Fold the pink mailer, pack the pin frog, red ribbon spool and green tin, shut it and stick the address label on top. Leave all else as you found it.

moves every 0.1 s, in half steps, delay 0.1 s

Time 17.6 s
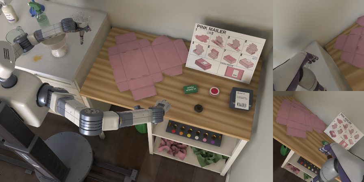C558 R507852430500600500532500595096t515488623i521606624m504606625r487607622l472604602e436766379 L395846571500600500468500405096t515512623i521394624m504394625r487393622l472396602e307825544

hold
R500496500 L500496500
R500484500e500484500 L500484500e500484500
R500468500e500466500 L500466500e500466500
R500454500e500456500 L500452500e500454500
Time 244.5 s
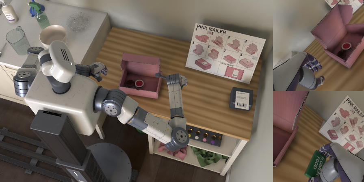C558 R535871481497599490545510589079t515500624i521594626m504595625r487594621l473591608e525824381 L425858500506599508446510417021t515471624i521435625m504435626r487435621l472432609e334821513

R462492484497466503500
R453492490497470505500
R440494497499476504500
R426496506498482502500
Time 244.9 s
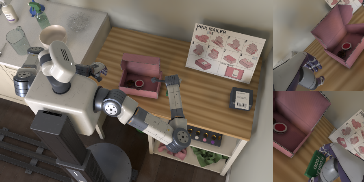C558 R525869477498599487518513597079t515500624i521594626m504595625r487594621l472591608e526820378 L425858500506599509446510417021t515471624i521435625m504435626r487435621l472432609e334821513

R413498515498488500500
R403498524500492500500
R397500527
R396500529500498502500
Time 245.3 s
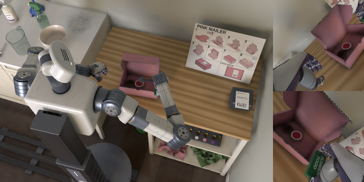C558 R505869481499599486510514599079t515500624i521594626m504595625r487594621l472591608e527822383 L425858500506599509446510417021t515471624i521435625m504435626r487435621l472432609e334821513

R413504540504496501500
R443510558510494500500
R474524567515494501500
R504538571515496501500
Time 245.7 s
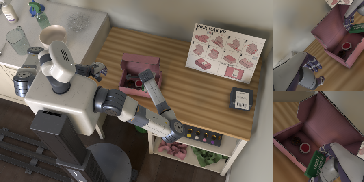C558 R490870489499599490507510599079t515500624i521594626m504595625r487594621l473591608e522835396 L425858500506599509446510417021t515471624i521435625m504435626r487435621l472432609e334821513

R517554560514504499500
R521570540510512498500
R517576521506514499500
R512568510504512499500
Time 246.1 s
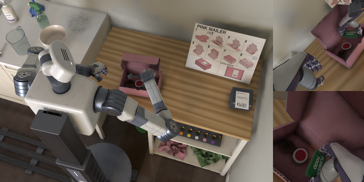C558 R492883503500600499511501599079t515500624i521594626m504595625r487594621l472591608e516843401 L425858500506599509446510417021t515471624i521435625m504435626r487435621l472432609e334821513

R509556504502508500500
R506542501
R502528500
hold
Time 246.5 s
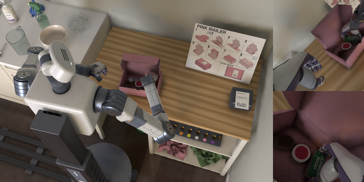C558 R494894504500600500515500599079t515500624i521594626m504595625r487594621l472591608e511847400 L425858500506599509446510417021t515471624i521435625m504435626r487435621l472432609e334821513

hold
hold
hold
Rt500512501i499494501m500496501r500498500 L518462506493496504500t500512500i500488500m500489499r500489500l500489500
Rt500501500i500500501m500500501r500500501 L538422512486492509500
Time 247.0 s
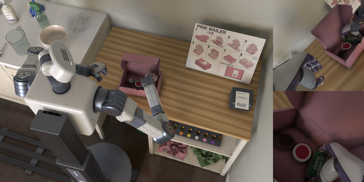C558 R494895504500600500516500599079t515500624i521594626m504595625r487594621l472591608e510847399 L425858500506599509446510417021t515471624i521435625m504435626r487435621l472432609e334821513

R502502500t500498500i500502500m500502500r500502500l500502500 L549408518482492512500r500491500e578454530
Rt500496500i501504500m500504500r500504500l500504499 L550414522484492510500e572444527
Rm500504499l500504499 L552420531485490507500e565426526
R500498500i500501500m500504500r500503500 L554430541485490507500e557412524
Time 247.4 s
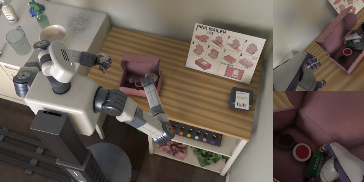C558 R494895504500600500515500599085t515496624i521597626m504596625r487597622l472593608e511847399 L434841503499600497451497413044t515482624i522424625m504424625r487424621l472422609e348812518

R500480500 L558440550487490507500e549398520
R498458498500498500500t500499500r500501500l500504498 L564448557491488504500e549412510
R493432495500494500500l500506497 L568458555493488504500e555440500
R487414489498492500500i500501499m500499500 L572470545493490504500
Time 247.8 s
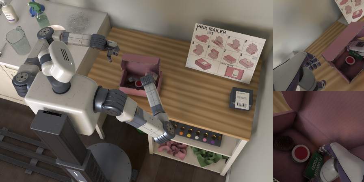C558 R493890504500600500515500599089t515494624i521598626m504600625r487599622l473595607e512846399 L446827514494599487459486410044t515483624i522423625m504424625r487423621l472421609e360792522

R484416475494492501500t500501500l499504498 L577484534494492501500
R485428460490492502500 L585496524498494500500
R487450439486496501500l499502499 L590514511500498500500e580466474
R498470425486500501500 L594524499e579454470
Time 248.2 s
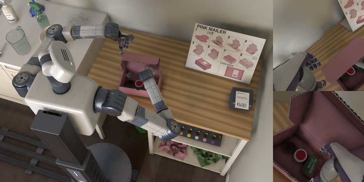C558 R490873498500600496509504600089t515495624i522599625m504599625r487600622l473597606e519840400 L463823521493598482465480409044t515483624i522423625m504424625r487423621l472421609e376787519

R525484427496502501500 L595526495e583474461
R552490437508504500500 L589528495e582500455
R572490453518506498500e499450396 L556520496e552504468
R582490463524506497500e464482393
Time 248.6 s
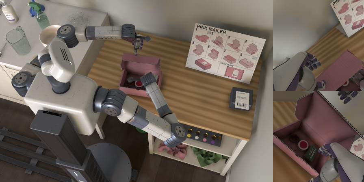C558 R495868483500600494511506599089t515495624i522599625m504599625r487600622l473597606e524828385 L483828521493598482465480409044t515483624i521423625m504424625r487423621l472421609e394781510

R588492464526508496500e446492395
R594494461527508494500 L496500501
R600494459527508494500
R601494459527508494500
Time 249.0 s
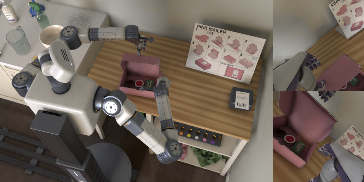C558 R514866476502599513515487598089t515495624i522599625m504599625r487600622l473597606e515824363 L485829521493598482464481408044t515483624i521423625m504424625r487423621l472421609e396781509

R600494461529508493500e464476447
R594494463528508496500e463492461
R564496473518506496500e473504479
R526500490508504498500
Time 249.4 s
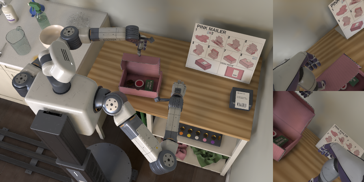C558 R533865469506595531519468593089t515495624i522599625m504599625r487600622l473597606e507820351 L486829521493598482464481408044t515483624i522423625m504424625r487423621l472421609e396782509

hold
hold
R498500500
hold
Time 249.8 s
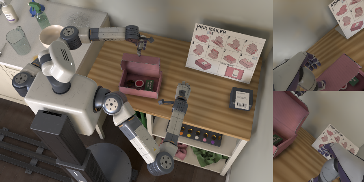C558 R539865467508593536521463590089t515495624i522599625m504599625r487600622l473597606e505820350 L485829521493598482464481408044t515483624i521423625m504424625r487423621l472421609e396782509

hold
R498500500
R498500500
hold
hold
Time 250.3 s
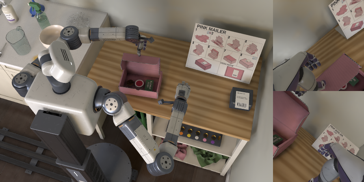C558 R539865467508593536521463590089t515495624i522599625m504599625r487600622l473597606e505820350 L485829521493598482464481408044t515483624i521423625m504424625r487423621l472421609e396782509

hold
Le502526498
Le503548495
Le508550492
Le508542490
